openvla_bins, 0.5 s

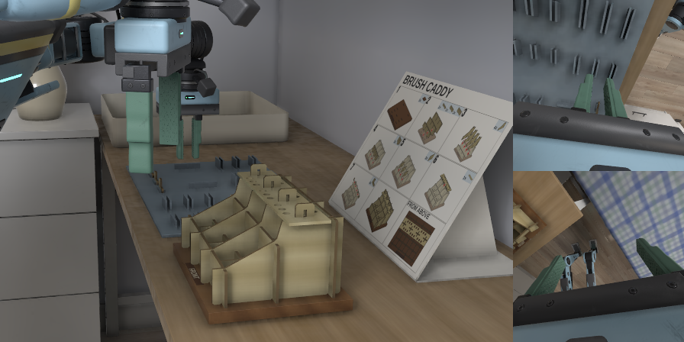R -96 -25 749, -2 97 25, -10 24 -96, 110. L -130 -36 1470, -2 97 24, -96 5 -27, 18. Base. Camera 1200, 2 -97 -24

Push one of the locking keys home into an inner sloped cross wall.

128 128 128 128 128 128 255 87 133 214 129 127 130 43 128 128 128
